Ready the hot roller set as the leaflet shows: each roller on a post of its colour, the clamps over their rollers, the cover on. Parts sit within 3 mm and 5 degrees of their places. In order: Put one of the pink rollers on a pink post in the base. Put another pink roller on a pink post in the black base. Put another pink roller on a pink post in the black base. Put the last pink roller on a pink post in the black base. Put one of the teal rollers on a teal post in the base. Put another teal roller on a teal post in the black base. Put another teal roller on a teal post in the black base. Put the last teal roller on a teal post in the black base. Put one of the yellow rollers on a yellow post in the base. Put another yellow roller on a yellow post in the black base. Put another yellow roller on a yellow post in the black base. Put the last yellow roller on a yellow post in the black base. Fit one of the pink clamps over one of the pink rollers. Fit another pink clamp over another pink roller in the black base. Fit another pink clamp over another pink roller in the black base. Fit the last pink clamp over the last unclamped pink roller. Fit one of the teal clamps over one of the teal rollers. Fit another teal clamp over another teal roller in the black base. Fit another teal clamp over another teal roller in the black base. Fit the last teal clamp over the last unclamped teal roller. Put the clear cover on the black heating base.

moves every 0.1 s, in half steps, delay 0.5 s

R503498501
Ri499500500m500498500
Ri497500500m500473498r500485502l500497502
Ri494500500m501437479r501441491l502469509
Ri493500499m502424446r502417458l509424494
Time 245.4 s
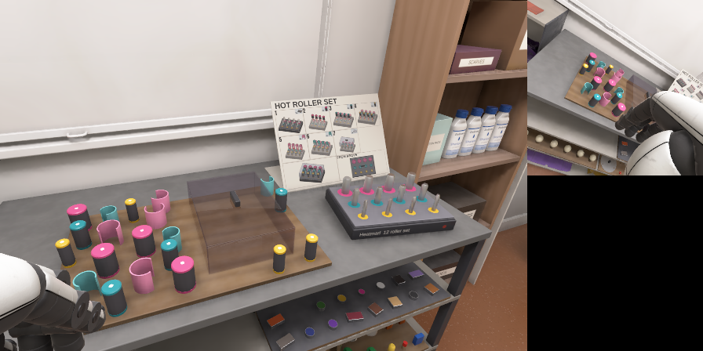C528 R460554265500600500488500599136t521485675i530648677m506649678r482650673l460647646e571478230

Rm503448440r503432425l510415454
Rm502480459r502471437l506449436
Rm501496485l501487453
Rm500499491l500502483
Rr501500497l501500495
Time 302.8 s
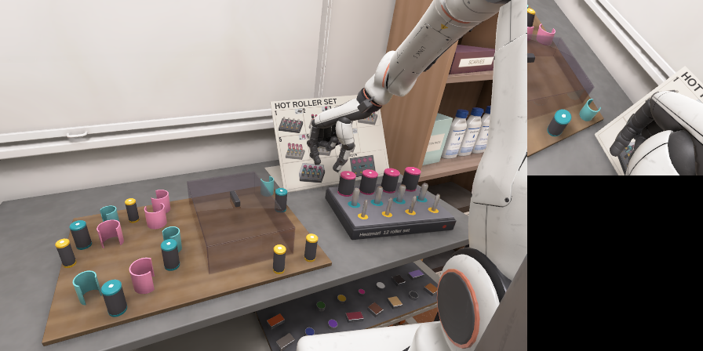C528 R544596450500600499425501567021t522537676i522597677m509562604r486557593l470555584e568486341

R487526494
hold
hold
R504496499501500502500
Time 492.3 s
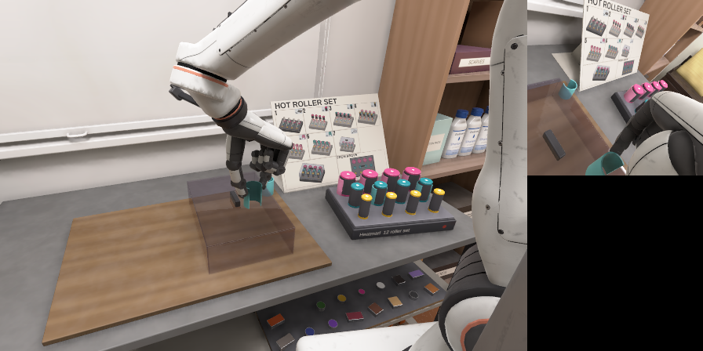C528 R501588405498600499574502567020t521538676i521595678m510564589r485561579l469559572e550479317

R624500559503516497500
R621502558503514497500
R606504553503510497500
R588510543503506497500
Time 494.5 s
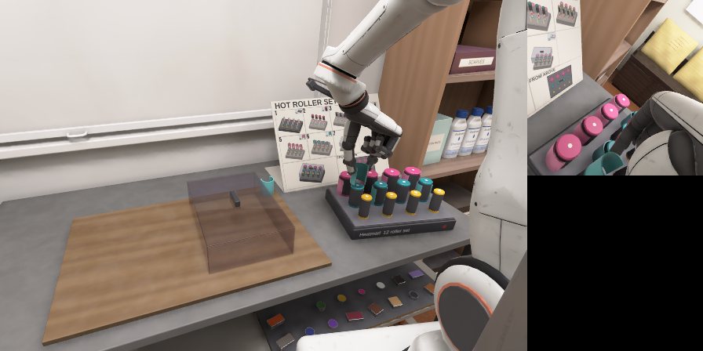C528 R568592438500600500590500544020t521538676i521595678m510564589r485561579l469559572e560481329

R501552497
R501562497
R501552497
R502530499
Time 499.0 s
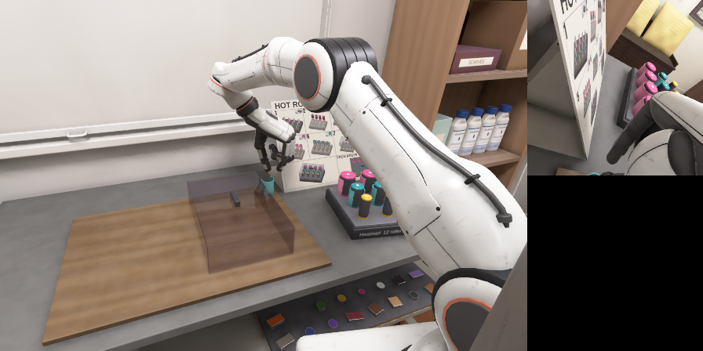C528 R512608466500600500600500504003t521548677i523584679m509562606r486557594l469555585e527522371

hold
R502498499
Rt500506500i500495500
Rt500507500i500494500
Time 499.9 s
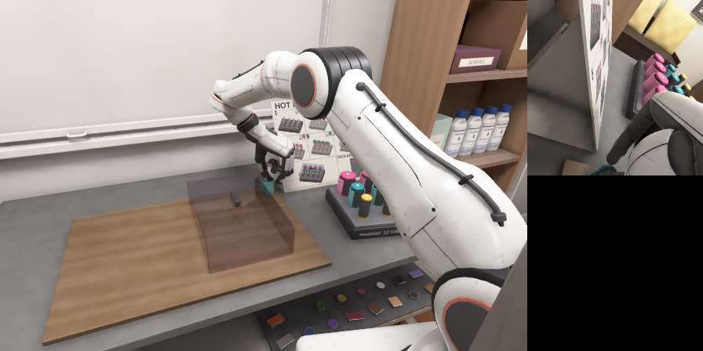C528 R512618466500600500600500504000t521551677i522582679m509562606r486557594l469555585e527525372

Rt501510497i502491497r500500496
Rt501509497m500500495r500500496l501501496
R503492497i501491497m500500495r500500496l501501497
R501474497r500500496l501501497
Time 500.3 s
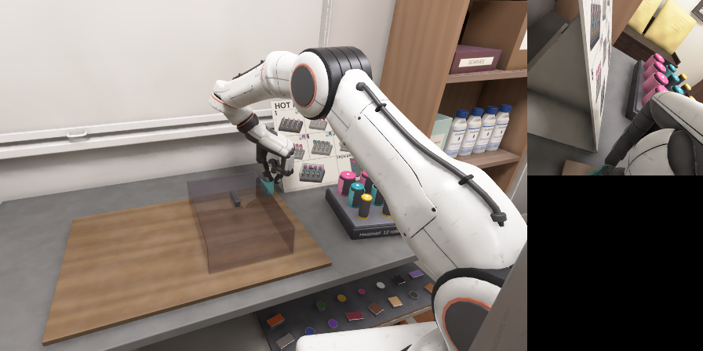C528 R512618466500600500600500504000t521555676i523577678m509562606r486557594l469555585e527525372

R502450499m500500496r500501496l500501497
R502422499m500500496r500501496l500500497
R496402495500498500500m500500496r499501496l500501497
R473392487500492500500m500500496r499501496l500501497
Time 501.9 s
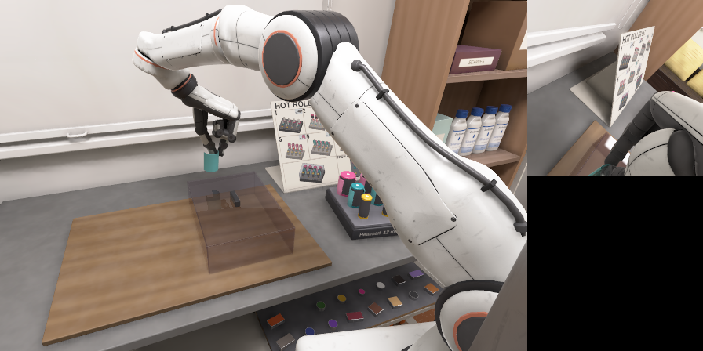C528 R468588449501600500585500553000t521557676i523575678m509564589r486560580l469560572e515514355

R484576491501492504500
R499572496
R503564497
R504550499
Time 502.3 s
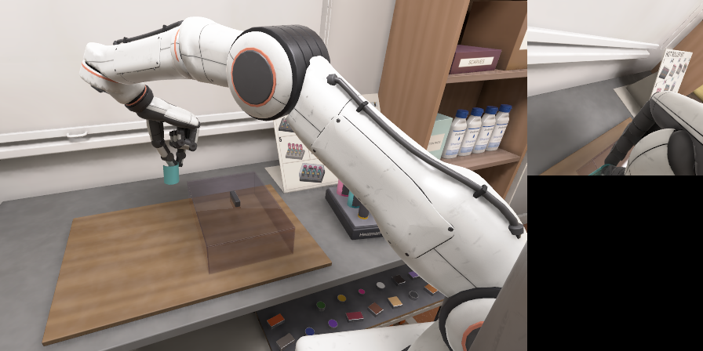C528 R443593439502600500566499575000t521557676i523575678m509564589r486560580l469560572e506518349

R504536499
R504522499
R502510499
R502502499
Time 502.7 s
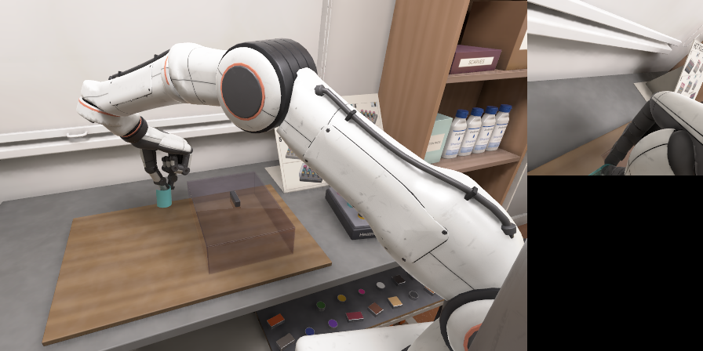C528 R438610437501600500561499579000t521557676i523575678m509564589r486560580l469560572e503521348

hold
R502500499
hold
R503498497
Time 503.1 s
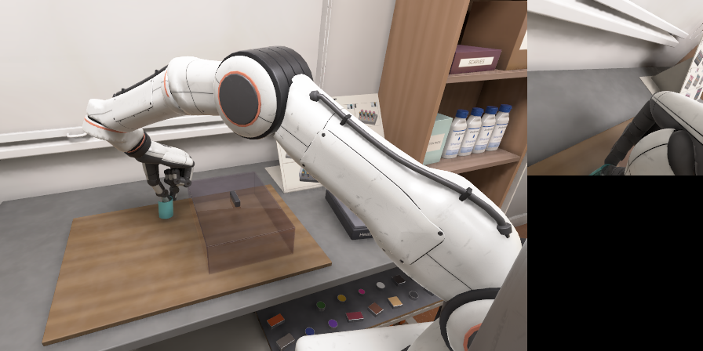C528 R438617438500600500561500579000t521557676i523575678m509564589r486560580l469560572e502524349

R503498497
Rt501505498i501494498
Rt500501500i500499500
Rt500499500i500501500
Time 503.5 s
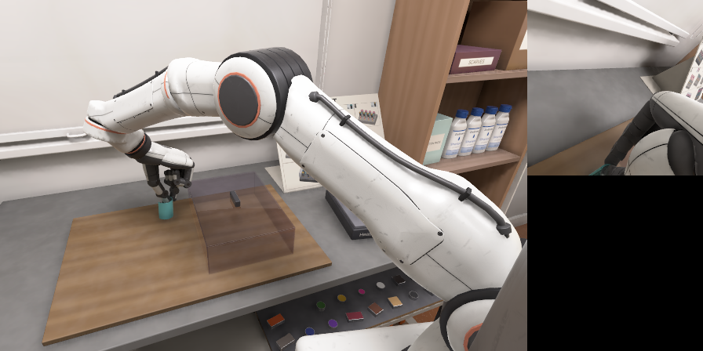C528 R438618438500600500561500579000t521557676i523575678m509564589r486560580l469560572e502524349

Rt500499500i500501500
Rt500498500i500502500
Rt500498500i499503500
Rt500495500i499507500m500500503r500499502l500499502
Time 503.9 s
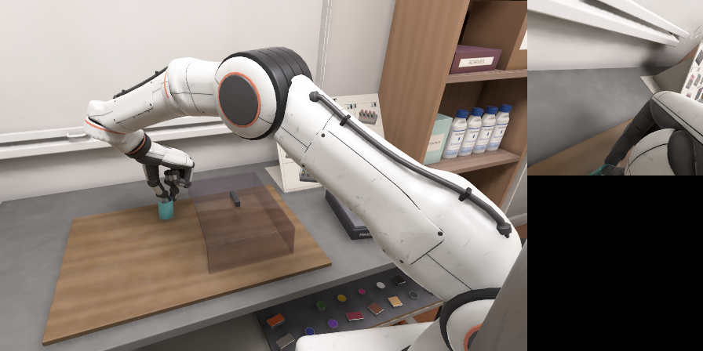C528 R438618438500600500561500579000t521556676i523575678m509564589r486560580l469560572e502524349

Rm500495506r500498506l500500504
Rm500499507r500499505l500498505
Rm500499511r500498509l501497508
R502492499t500499500
R502480499m499500507r500499506l501500502
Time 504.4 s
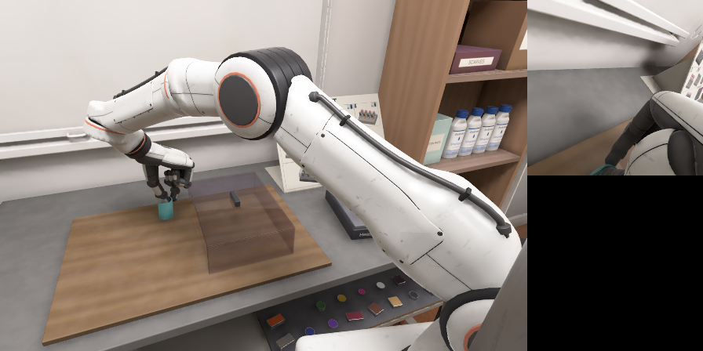C528 R438618438500600500561500579000t521553676i523578678m509564589r486560580l469560572e502524349

R504466499t500495500i499504500l501500502
R501452497t500490501i499509500m500500502r500500502
R500442496500496500500t500486500i499514500m500500501
R500428496500494500500t500487500i499514500l500499502
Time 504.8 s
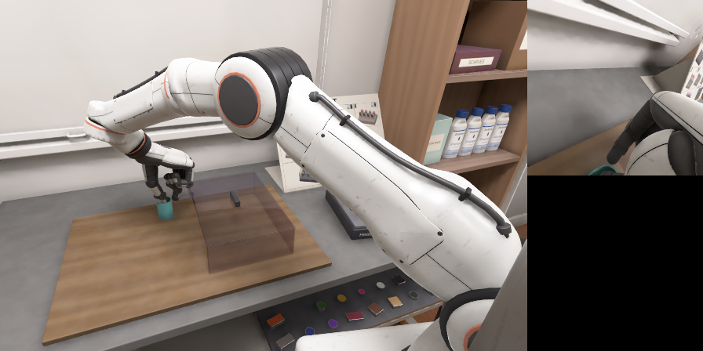C528 R438618438500600500561500579002t521550676i522584678m509562600r486557589l469556581e502524349

R500432494498494501500
R493464488498492501500l500500501
R491502482500492500500i500501500
R492518484500494500500
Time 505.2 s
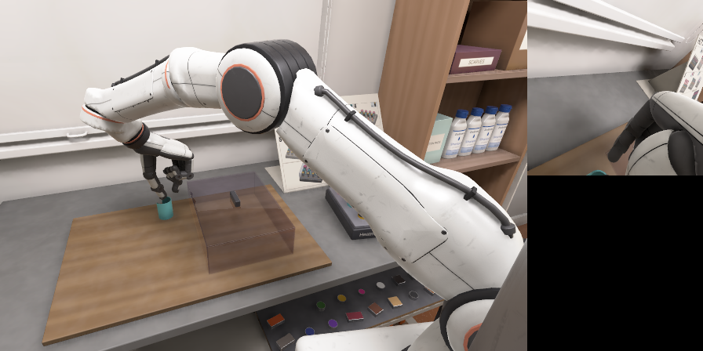C528 R438610438500600500560500580012t521542677i522590678m509562605r486557593l470556583e503522349

R496518489500496500500
R500520494
R503520497500498500500
hold
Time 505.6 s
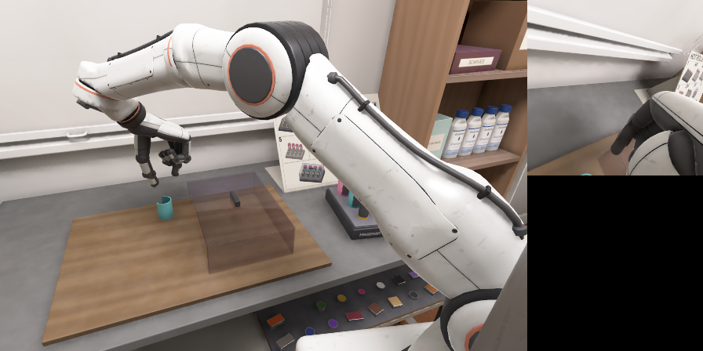C528 R437600436500600500556500583028t521532676i521601678m509562605r486557594l470555585e505516346

R502500499
hold
hold
R500516496
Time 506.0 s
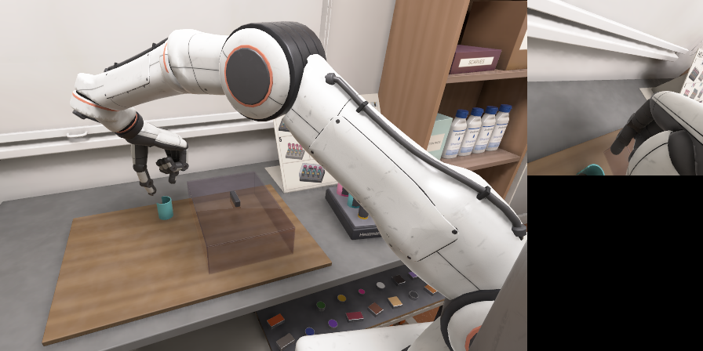C528 R436605434500600500554500584028t521532676i522601678m509562605r486557594l470556585e504517345

R498534494
R498542494
R501536497501498502500
R504532499
R502522499
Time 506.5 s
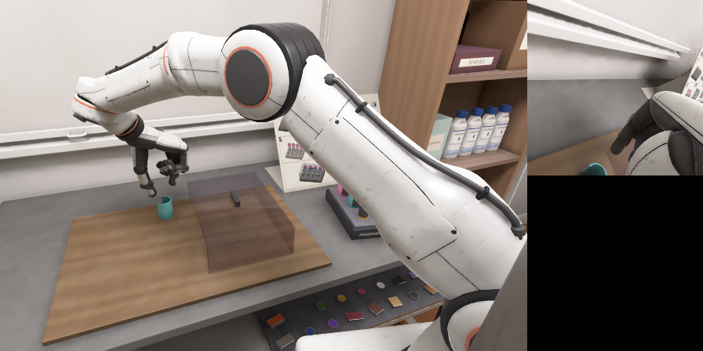C528 R436606434500600500553500585028t521532676i522601678m509562605r486557594l470556585e504517346

R501512497
hold
hold
Rt501503500i500497500
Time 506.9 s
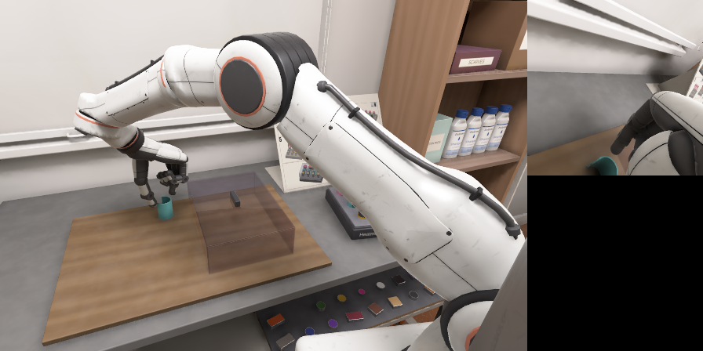C528 R435614433500600499553500585028t521532676i522601678m509562605r486557594l470556585e503519346

Rt501505500i500495500
Rt500505500
Rt500504500i500495500
Rt500503500i500495500
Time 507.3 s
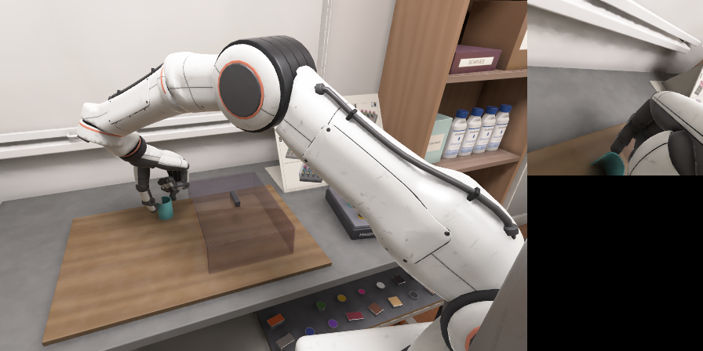C528 R435618433500600500552500585028t521532676i522601678m509562605r486557594l470556585e502520347

Rt500501500i500498500
Rt500506499i500494498m500500498r500500498l501500498
Rt501510498i501489497m500500495r500500496l501500496
Rt501512497i501488497r500500496
Rt501513497i501488497m500500495r500500496l501501496
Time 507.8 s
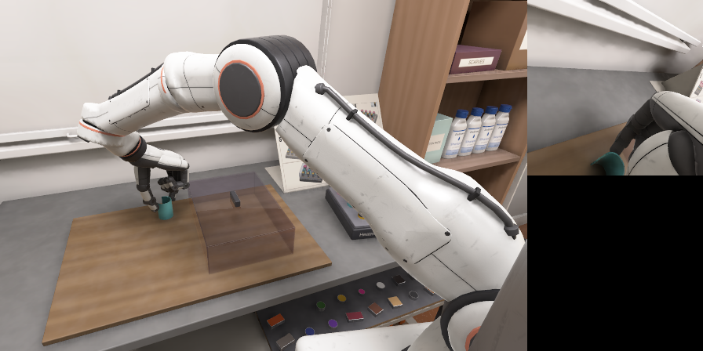C528 R435618433500600500552500585021t521537677i522597678m509562605r486557594l470556585e502520347

Rm500500496r500500496l501501496
Rm500500496r500500496
Rm500500496r499501496l500501497
Rm500500496r499501496l500501497
Rm500500496r500501496l500501497
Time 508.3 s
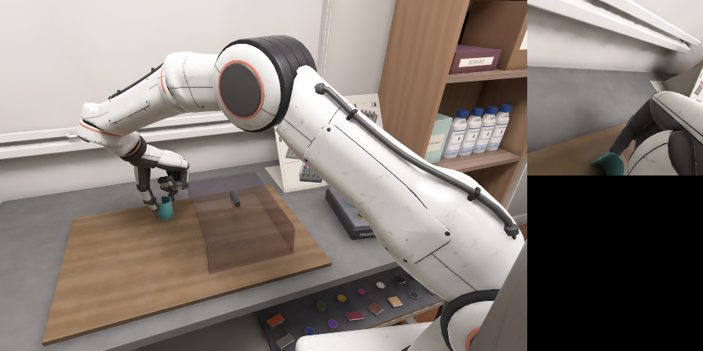C528 R435618433500600500552500585020t522537676i522595678m509562601r486557590l470556581e502520347

R504496499m500501496r500501497l500501497
hold
Rm500502498r499502498l500501498
hold
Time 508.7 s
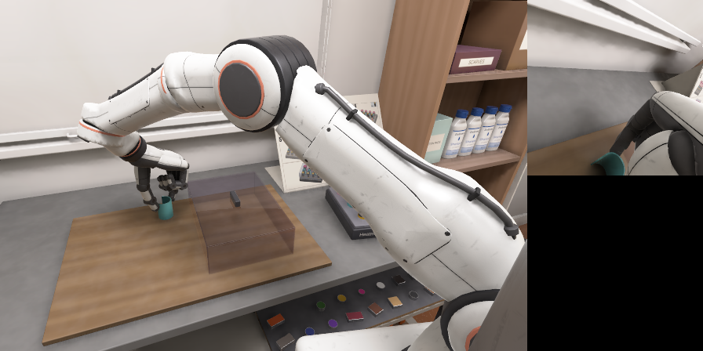C528 R435618433500600500552500585019t522538676i521595678m509562596r486557585l470557577e502520347

hold
R502476499t500512497r500502499
R502454499
R502426499
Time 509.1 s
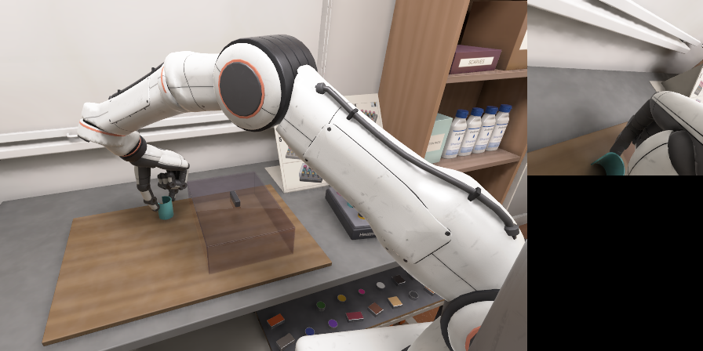C528 R435618433500600500552500585020t522538676i521595678m509563590r486558581l469559573e502520347

R506408498
R522394500500498500500
R541394501499496498500
R571428505499488498500
R592468505500480500500
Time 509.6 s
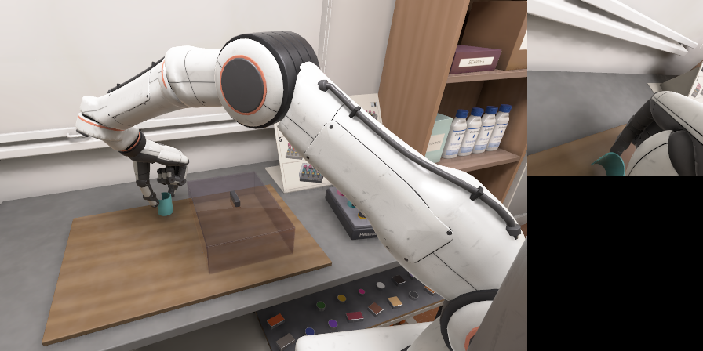C528 R435613434499600500552500585020t521538676i521595678m509564589r486561579l469559572e503518346

R607488506500474500500
R618492506500466500500
R624496505500458500500
R633496506500454500500
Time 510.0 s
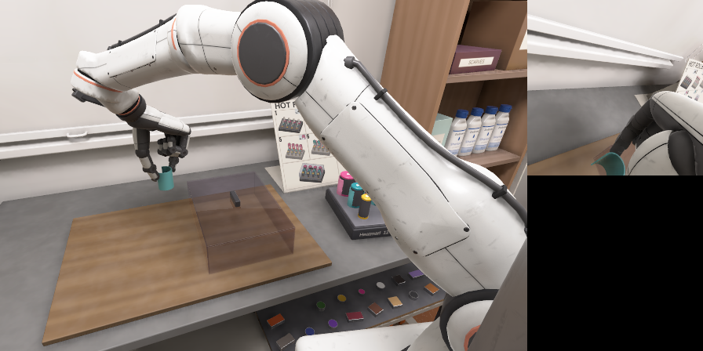C528 R439592434500600500551500586020t521538676i521595678m509564589r486561579l469559572e510509343

R631496507501454502500
R616496506501458502500
R601496506500464500500
R589496504500470500500
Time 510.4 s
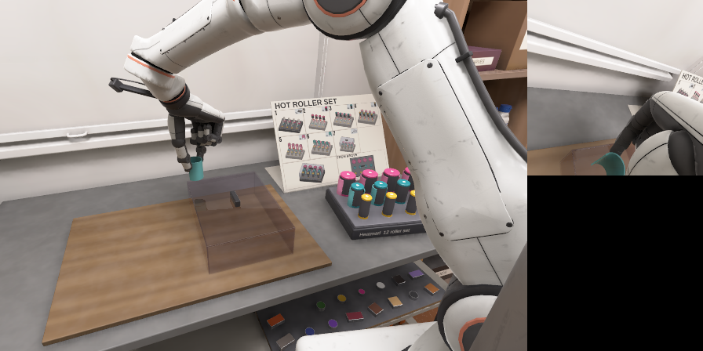C528 R461588435500600500532500595020t521538676i521595678m509564589r486561579l469559572e528492336

R577496505500474500500
R568496504500478500500
R563498503500480500500
R562498504500480500500
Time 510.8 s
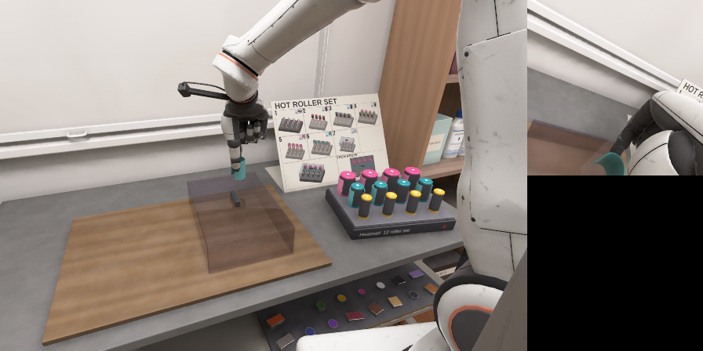C528 R489588437500600500498500600020t521538676i521595678m509564589r486561579l469559572e549482327

R563498503500478500500
R562498504500478500500
R562498504500478500500
R562498504500478500500
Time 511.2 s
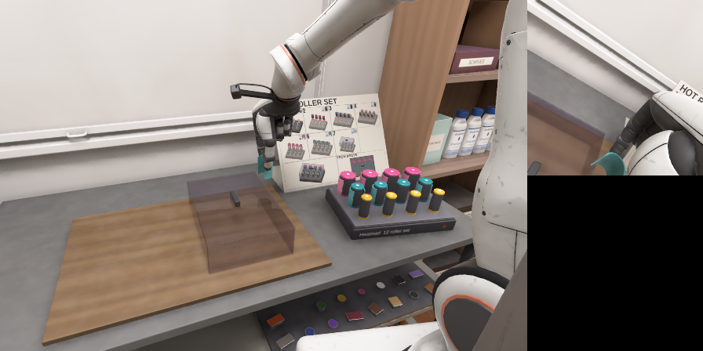C528 R506588438500600499476501597020t521538676i521595678m509564589r486561579l469559572e557479322

R563498501500478500500
R572500502500474500500
R583500504500470500500
R590500506500468500500
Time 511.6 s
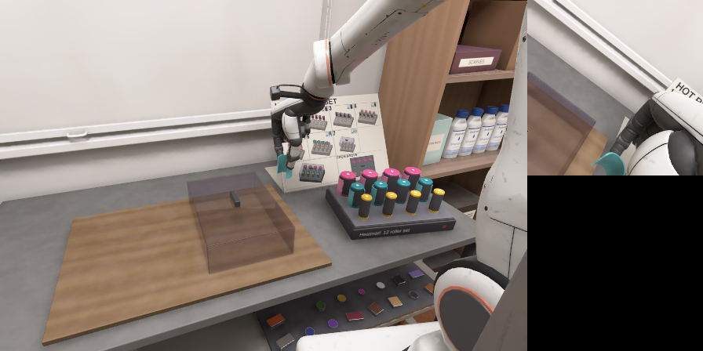C528 R519588439500600499461500592020t521538676i521595678m509564589r486561579l469559572e560479321

R604498507500462500500
R621500507499456498500
R632502509497452499500
R638502509497450499500
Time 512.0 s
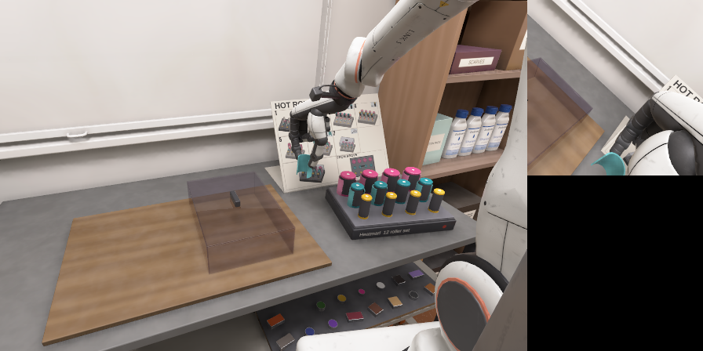C528 R533587439500600500445500583020t521538676i521595678m509564589r486561579l469559572e564479322

R640502508497452499500
R640502506495456498500
R626506505495468498500
R607510504497480497500
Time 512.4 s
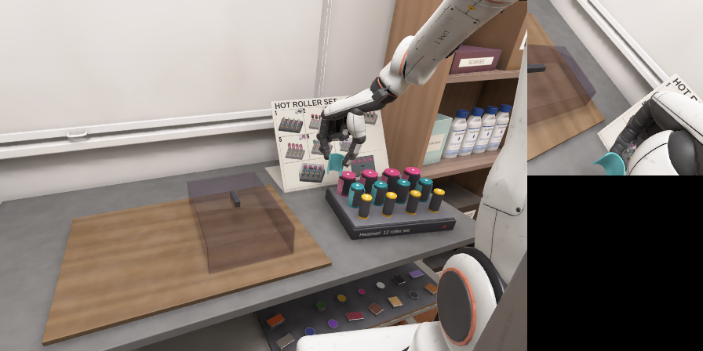C528 R555587441500600501423499564020t521538676i521595678m509564589r486561579l469559572e569481330

R578514502497490497500
R545520500
R519518499
hold
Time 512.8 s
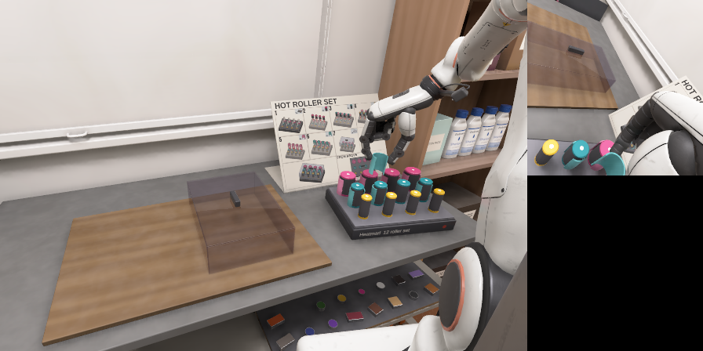C528 R585587443499600502406499533020t521538676i521595678m509564589r486561579l469559572e582490346

hold
hold
hold
hold
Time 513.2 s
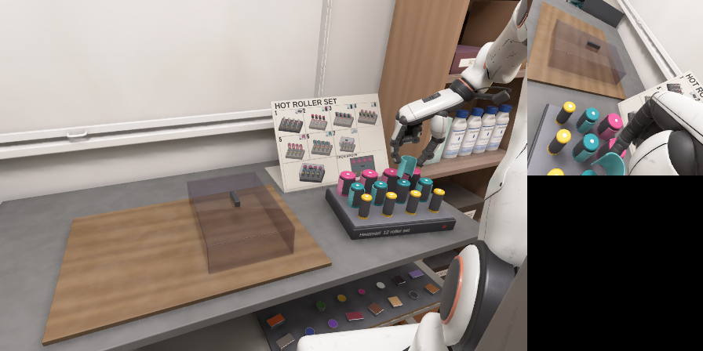C528 R603590444499600501403499524020t521538676i521595678m509564589r486561579l469559572e591497353

hold
R497500497
R497500497500498500500
hold
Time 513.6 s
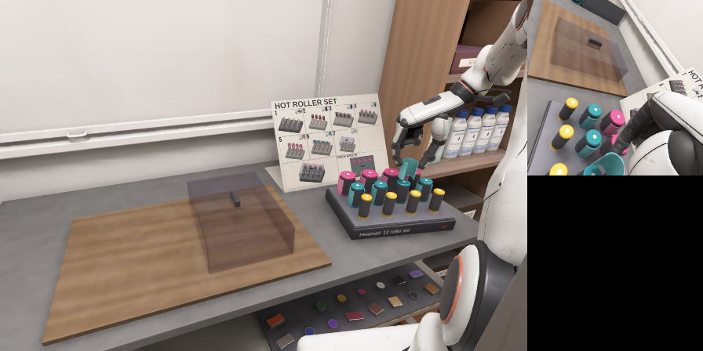C528 R603591444500600500403500524020t521538676i521595678m509564589r486561579l469559572e591498354

hold
R497504497499502498500
R492512497501502497500
R492516497
R499518496
